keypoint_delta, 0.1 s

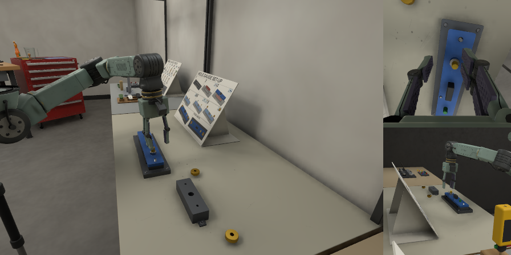R -107 307 641, 8 100 0, -87 7 -49, 48. Camera 1206, 1 37 93, 100 -2 0

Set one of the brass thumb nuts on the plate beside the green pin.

R514499486522488513544500486
